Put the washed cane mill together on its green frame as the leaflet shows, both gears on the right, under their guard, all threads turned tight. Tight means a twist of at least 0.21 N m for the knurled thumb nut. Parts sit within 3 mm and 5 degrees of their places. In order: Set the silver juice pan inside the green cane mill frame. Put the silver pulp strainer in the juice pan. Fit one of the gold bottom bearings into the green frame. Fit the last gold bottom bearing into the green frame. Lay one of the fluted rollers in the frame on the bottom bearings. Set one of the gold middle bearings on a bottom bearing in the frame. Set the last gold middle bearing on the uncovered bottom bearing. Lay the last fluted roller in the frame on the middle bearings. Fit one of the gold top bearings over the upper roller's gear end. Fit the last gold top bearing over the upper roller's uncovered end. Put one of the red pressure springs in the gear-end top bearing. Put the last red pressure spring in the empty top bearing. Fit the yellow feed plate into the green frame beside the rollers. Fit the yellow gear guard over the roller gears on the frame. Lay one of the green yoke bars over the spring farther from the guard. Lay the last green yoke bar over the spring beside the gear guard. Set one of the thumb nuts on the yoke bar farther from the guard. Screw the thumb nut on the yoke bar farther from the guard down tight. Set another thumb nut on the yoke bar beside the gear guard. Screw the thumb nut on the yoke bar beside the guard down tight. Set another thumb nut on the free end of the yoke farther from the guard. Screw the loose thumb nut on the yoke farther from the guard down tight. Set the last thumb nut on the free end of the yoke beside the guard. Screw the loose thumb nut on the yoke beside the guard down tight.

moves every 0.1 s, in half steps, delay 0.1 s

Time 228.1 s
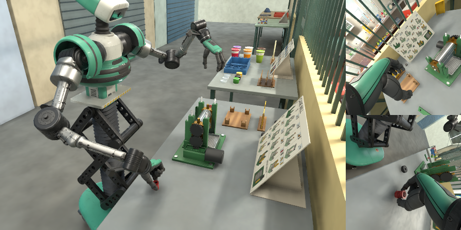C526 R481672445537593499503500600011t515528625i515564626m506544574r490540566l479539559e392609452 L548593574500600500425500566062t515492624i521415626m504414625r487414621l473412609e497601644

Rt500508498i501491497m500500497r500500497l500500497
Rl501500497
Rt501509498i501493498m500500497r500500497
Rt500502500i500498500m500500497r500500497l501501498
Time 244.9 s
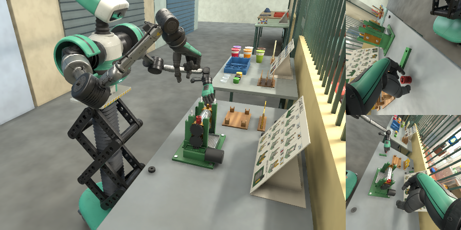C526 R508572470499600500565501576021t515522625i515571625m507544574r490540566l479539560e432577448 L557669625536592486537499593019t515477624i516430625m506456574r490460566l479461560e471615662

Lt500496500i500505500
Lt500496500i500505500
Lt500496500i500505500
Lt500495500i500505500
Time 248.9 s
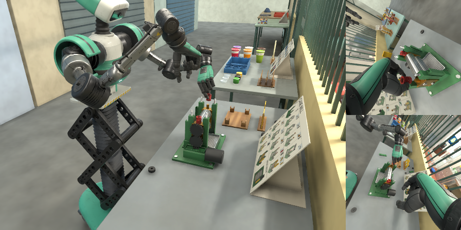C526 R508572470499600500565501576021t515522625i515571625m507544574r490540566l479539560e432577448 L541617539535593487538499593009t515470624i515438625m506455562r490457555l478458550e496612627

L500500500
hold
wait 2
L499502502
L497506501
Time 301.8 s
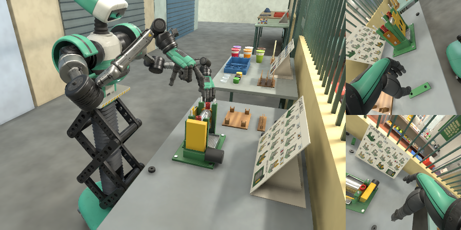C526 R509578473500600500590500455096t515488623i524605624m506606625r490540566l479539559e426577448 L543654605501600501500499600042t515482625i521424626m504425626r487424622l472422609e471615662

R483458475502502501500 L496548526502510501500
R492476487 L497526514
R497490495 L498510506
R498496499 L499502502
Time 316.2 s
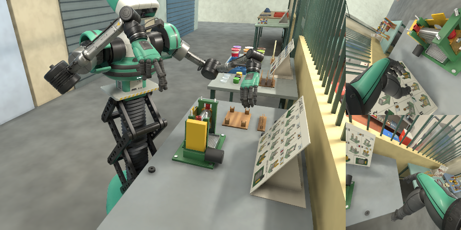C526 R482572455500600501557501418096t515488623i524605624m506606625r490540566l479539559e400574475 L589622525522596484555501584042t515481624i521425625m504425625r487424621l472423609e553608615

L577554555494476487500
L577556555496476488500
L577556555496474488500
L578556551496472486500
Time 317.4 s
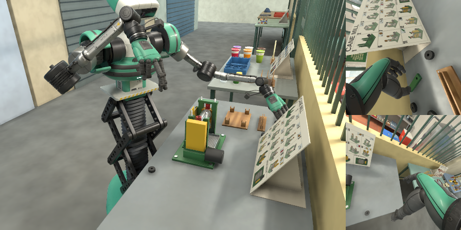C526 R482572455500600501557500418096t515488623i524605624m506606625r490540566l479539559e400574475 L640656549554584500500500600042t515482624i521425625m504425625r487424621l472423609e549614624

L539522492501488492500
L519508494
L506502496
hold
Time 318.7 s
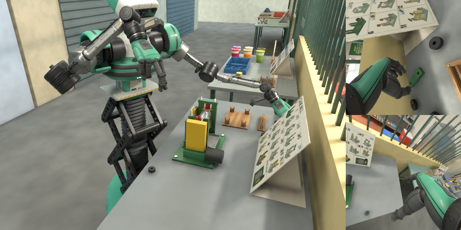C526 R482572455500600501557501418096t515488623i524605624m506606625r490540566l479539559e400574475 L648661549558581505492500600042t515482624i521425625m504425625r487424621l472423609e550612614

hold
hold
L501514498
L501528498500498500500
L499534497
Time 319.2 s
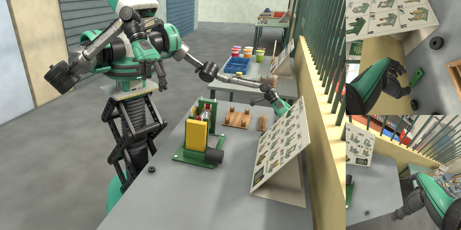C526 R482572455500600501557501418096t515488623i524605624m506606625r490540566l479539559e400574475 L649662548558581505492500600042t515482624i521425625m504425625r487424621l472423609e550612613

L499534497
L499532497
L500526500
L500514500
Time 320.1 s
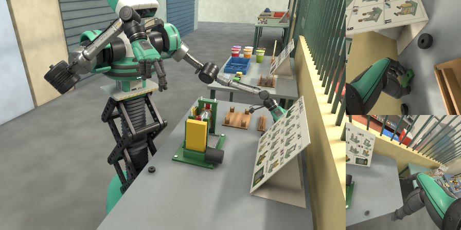C526 R482572455500600501557501418096t515488623i524605624m506606625r490540566l479539559e400574475 L649671548558581505491500600039t515480624i521426625m504426625r487426621l472424609e550612609

Lt500489500i500512500m500512500r500512500l500511500
Lt500499500i500501500m500501500r500506500l500505500
Lt501493498i500504499m500500499r500503500l500504500
Lt502484494i500508497m500501498
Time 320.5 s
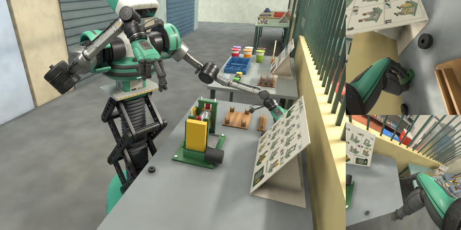C526 R482572455500600501557501418096t515488623i524605624m506606625r490540566l479539559e400574475 L649671548558581505491500600022t515472625i521434626m504436625r487438621l472435609e550612609

Lt502479492i500511496m500505498
Lt502482494i500512496
L498500499t502482495i499514496m500505499r500502500l501501500
Li499515496
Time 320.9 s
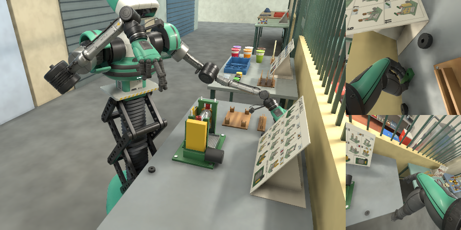C526 R482572455500600501557501418096t515488623i524605624m506606625r490540566l479539559e400574475 L649671548558581505491500600017t515468623i521434625m504437624r487439622l472437609e550612609

Lt502482494m500506498l500501500
Lr500501500l500501500
L500498500
L497482501
L491464501500502500500
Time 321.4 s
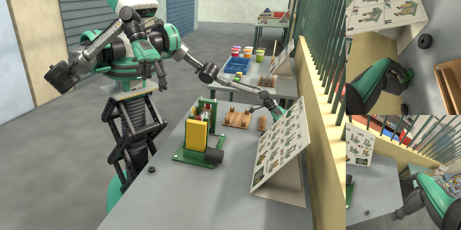C526 R482572455500600501557501418096t515488623i524605624m506606625r490540566l479539559e400574475 L648671548558581505491500600017t515467624i521435626m504437625r487441622l472439609e550612609

L466452506500506500500t502484494m500504499r500502500l500502500
L439446507499508502500r501500500l500500499
L418442506500512500500t501493498i500505499l500499500
L427450503498512499500t499513505i501495502m500496502r500499500l500499500
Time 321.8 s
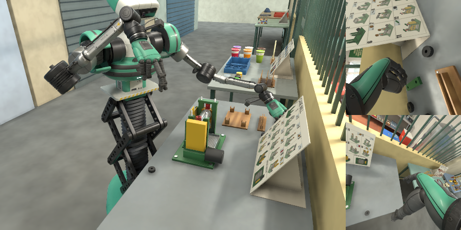C526 R482572455500600501557501418096t515488623i524605624m506606625r490540566l479539559e400574475 L637658548558581502497500600000t516453619i521444623m504443623r488441622l473439609e546617625

L460474499t500505503i500499501m500498502
Lt499511504i500498501
Lt500498500i500501500m500500501
Lt500505502i500499501
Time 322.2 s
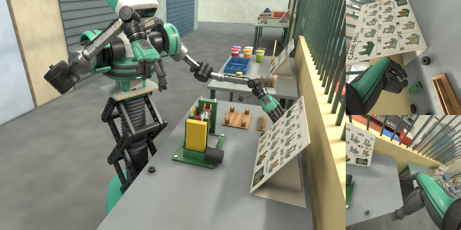C526 R482572455500600501557501418096t515488623i524605624m506606625r490540566l479539559e400574475 L631655548558581500500500600006t515462623i521442625m504441625r487441622l472439609e545617630

Lt500503501
Lt500505501i500498501m500499500r500499500l500499500
L502498513499498502500t500508500i500493500m500494500r500493500l500493500
L507500530499496504500t500513500i500488500m500488500r500488500l500491500
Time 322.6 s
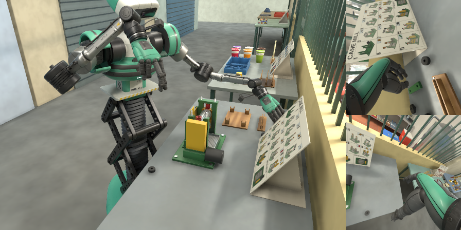C526 R482572455500600501557501418096t515488623i524605624m506606625r490540566l479539559e400574475 L632655548558581500500501600010t515465624i521440626m504440625r487440622l472438609e545617629

L514500553499492508500t500515500i500486500m500487500l500489500
L520500574498488512500i500490500m500490500r500490500l500489500
L525498590497486514500
L526498599496486513500r500496500
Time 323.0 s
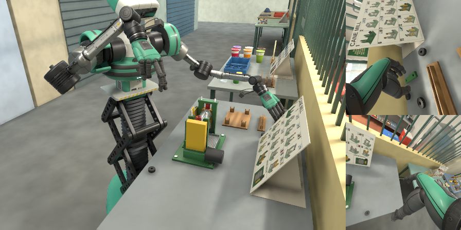C526 R482572455500600501557501418096t515488623i524605624m506606625r490540566l479539559e400574475 L634655561553585502493502600040t515480624i521426626m504426625r487427622l472424609e545616635

L525498601496486513500m500499500
L526500599497486514500
L526500599497484516500
L526500599495484515500
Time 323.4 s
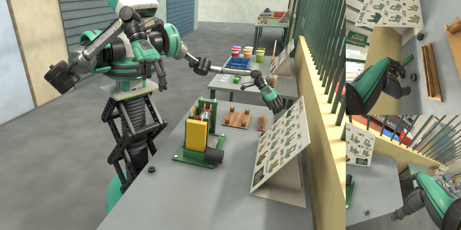C526 R482572455500600501557501418096t515488623i524605624m506606625r490540566l479539559e400574475 L639655582543590504483504598042t515482624i521425625m504425625r487424622l472422609e544612644

L525500597496486513500
L523500590496488511500
L516498571497490509500
L511500548497492508500
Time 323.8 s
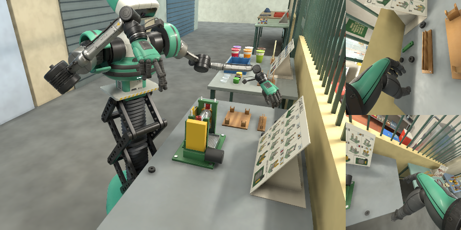C526 R482572455500600501557501418096t515488623i524605624m506606625r490540566l479539559e400574475 L644655603534594504472506596042t515482624i521425625m504425625r487424622l472422609e544608649

L506500525
L503498511
L501498503500498500500
hold
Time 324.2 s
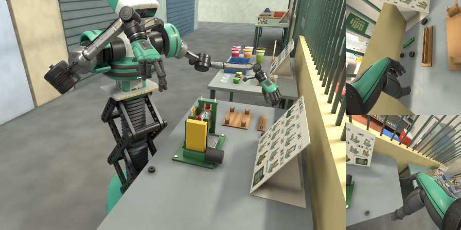C526 R482572455500600501557501418096t515488623i524605624m506606625r490540566l479539559e400574475 L645655607532595504470506595042t515482624i521425625m504425625r487424622l472422609e545607650

L500500500
hold
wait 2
B498502495
B494507484
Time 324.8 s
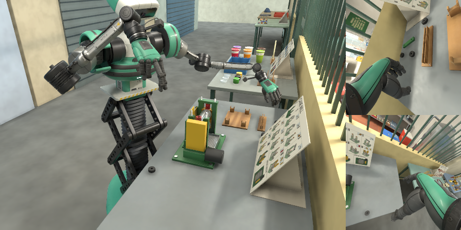C526 R482572455500600501557501418096t515488623i524605624m506606625r490540566l479539559e400574475 L645655607532595504470506595042t515482624i521425625m504425625r487424622l472422609e545607649

B488513469
B483518456
B479524445
B476528435
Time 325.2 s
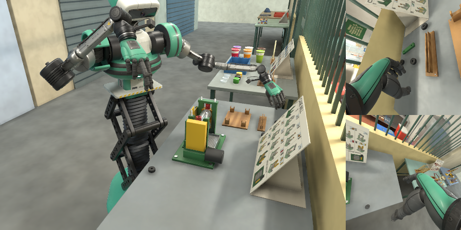C526 R466572461500600501546501411096t515488623i524605624m506606625r490540566l479539559e387574492 L648655591532595500482506598042t515482624i521425625m504425625r487424622l472422609e554607647

B474531429
B473532426
L502500501 B473532426
B475530429
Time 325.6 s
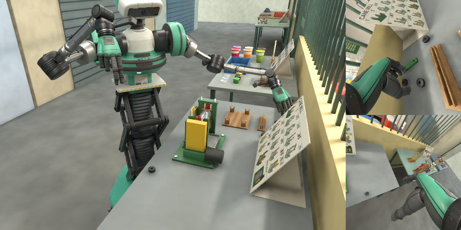C526 R446572475500600501528501404096t515488623i524605624m506606625r490540566l479539559e375574515 L648655568531595494501506600042t515482624i521425625m504425625r487424622l472422609e564607641

B477527436
B480523446
B484518458
B489512471
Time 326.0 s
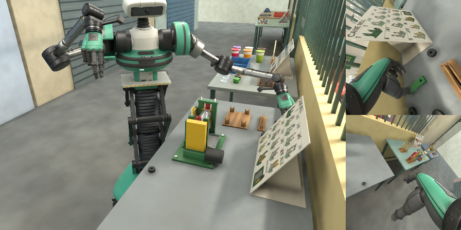C526 R428572492500600500510500400096t515488623i524605624m506606625r490540566l479539559e365574549 L644655545530595488520506598042t515482624i521425625m504425625r487424622l472422609e577607631

B494506486
hold
hold
hold
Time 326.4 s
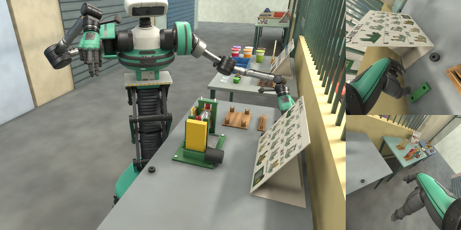C526 R425572494500600501507501400096t515488623i524605624m506606625r490540566l479539559e364574553 L643655542529595488522506597042t515482624i521425625m504425625r487424622l472422609e578607630

hold
hold
L508504509499498502500
L513510517501498504500
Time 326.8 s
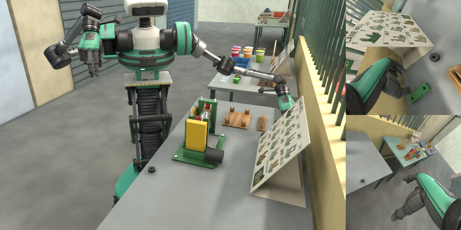C526 R426572494500600501507500400096t515488623i524605624m506606625r490540566l479539559e364574553 L643655542529595487522506597042t515482624i521425625m504425625r487424622l472422609e578607630

L519516525501496504500
L524518529500496506500
L521518526
L515512518501498503500
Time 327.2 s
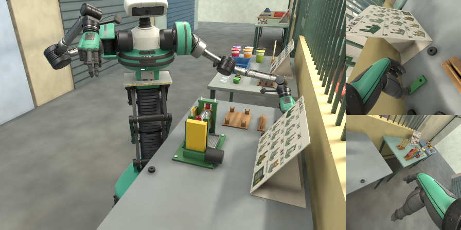C526 R426572494500600501507501400096t515488623i524605624m506606625r490540566l479539559e364574553 L648659548525596488519507598042t515482624i521425625m504425625r487424622l472422609e578607628

L509506509501498503500
hold
hold
L499500502
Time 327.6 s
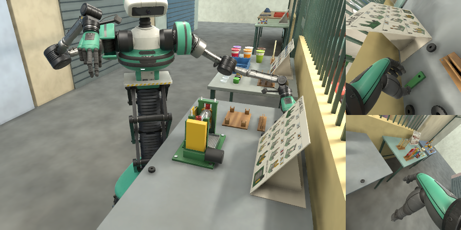C526 R425572494500600501507501400096t515488623i524605624m506606625r490540566l479539559e364574553 L649660549524596489518507598042t515482624i521425625m504425625r487424622l472422609e579606627

hold
hold
hold
L500512500
L500526500
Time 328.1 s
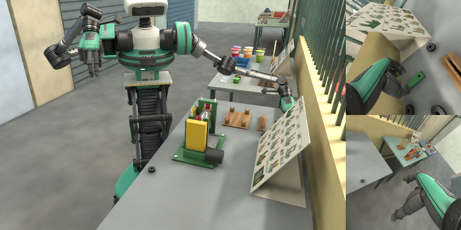C526 R426572494500600501507501400096t515488623i524605624m506606625r490540566l479539559e364574553 L649660550524596489518507598042t515482624i521425625m504425625r487424622l472422609e579607628

L502534501503498499500
L502534501
L500532500
L497526501
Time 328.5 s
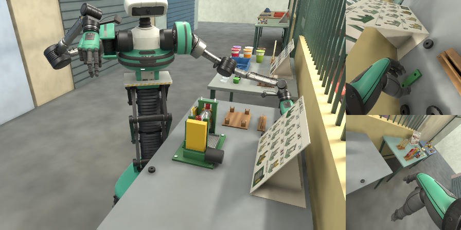C526 R426572494500600501507501400096t515488623i524605624m506606625r490540566l479539559e364574553 L650667550525596490518506598042t515482624i521425625m504425625r487424622l472422609e578608625

L498514499
L500504500
hold
hold
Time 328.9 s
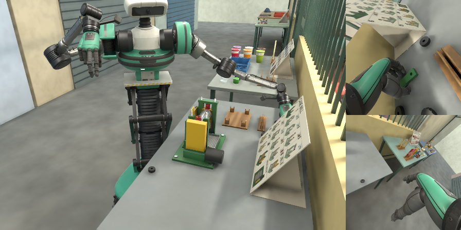C526 R426572494500600501507501400096t515488623i524605624m506606625r490540566l479539559e364574553 L650670550525596490517506598042t515482624i521425625m504425625r487424622l472422609e577609623

L500500500
L500504500
L500508500
L498510499
L500500500
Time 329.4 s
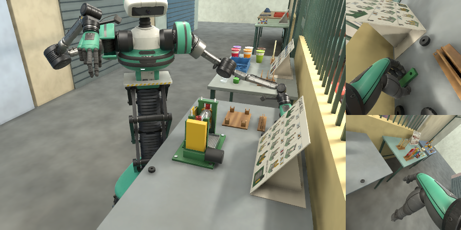C526 R425572494500600501507500400096t515488623i524605624m506606625r490540566l479539559e364574553 L650671550525596490517506598042t515482624i521425625m504425625r487424622l472422609e577609622

hold
hold
hold
hold
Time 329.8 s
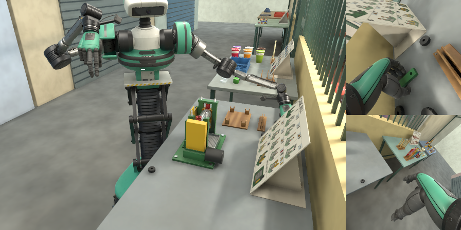C526 R426572494500600501507501400096t515488623i524605624m506606625r490540566l479539559e364574553 L650671550525596490517506598042t515482624i521425625m504425625r487424622l472422609e577608622

hold
Lt500495500i500505500m500504500r500505500l500504500
Lt500490500i500510500m500510500r500510500l500510500
Lt500488500i500512500m500512500r500512500l500511500
Lt501488500i500512500m500512500r500512500l500512500
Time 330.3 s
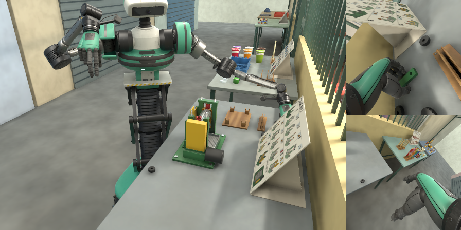C526 R426572494500600501507501400096t515488623i524605624m506606625r490540566l479539559e364574553 L650671550525596490517506598029t514476624i521432626m504431625r487431622l472429609e577609622

Lt501496500i500501500m500505500r500505500l500506500
Lt501498499i500503499m500500499r500505500l500506500
Lt501489496i500507497m500502498
Lt502480493i499512496m500505497
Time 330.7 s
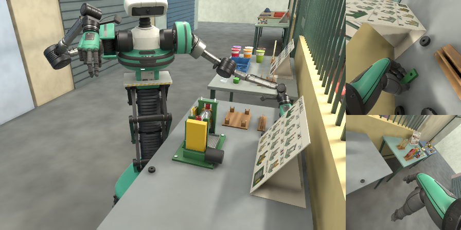C526 R425572494500600501507501400096t515488623i524605624m506606625r490540566l479539559e364574553 L650671550525596490517506598021t515472625i521435626m504436626r487439622l472438609e577609622

Lt502478493i499513496m500506498
Lm500507498
Li500513496r500501500
Li500514496
hold
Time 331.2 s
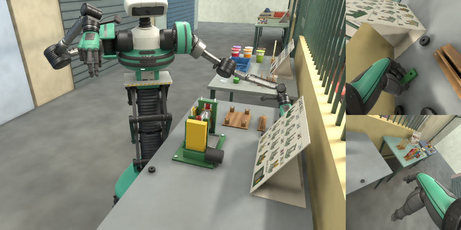C526 R426572494500600501507501400096t515488623i524605624m506606625r490540566l479539559e364574553 L650671550525596490517506598019t515470624i521436626m504436625r487442622l472440609e577609622

Lt501487497i499508498m500504499
Lt500498500i499501500m500501500
Lt500501500i500499500m500499500r500499500l500499500
L500502500t500501500i500498500m500498500r500497500l500498500
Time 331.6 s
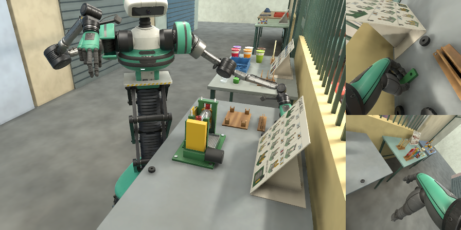C526 R425572494500600501507501400096t515488623i524605624m506606625r490540566l479539559e364574553 L650671550525596490517506598021t514471625i521436626m503436626r487442622l472440609e577609622

L500502500500502500500t500501499l500497500
L500504500
Li500499500m500499500r500499500
hold
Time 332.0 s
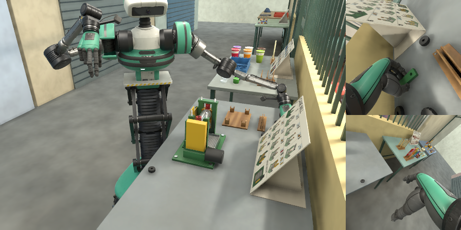C526 R425572494500600501507500400096t515488623i524605624m506606625r490540566l479539559e364574553 L650671550525596489518506598024t514473624i521435626m503434626r487440622l472437609e577608622

Lt501499501i500503500m501502500r500501500l501502500
Lt501496501i500506500m501506500
Li500506500
Lt501497499i500503499m500501499r500502500l500501500
Lt501488496i500506497m500502498r500502500l500502500
Lt502479493i500511496m500504497
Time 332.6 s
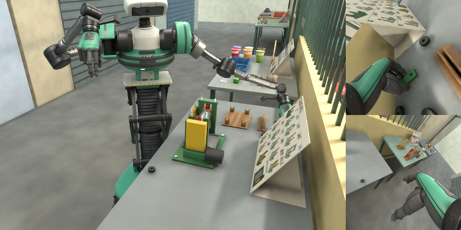C526 R425572494500600501507501400096t515488623i524605624m506606625r490540566l479539559e364574553 L650671550525596490518506598021t514473625i521437626m504437626r487441622l473439609e577608622

Lt503475492i499513496m500506498
Lt503477493r500501500
Lr501504498
hold
Li500514495
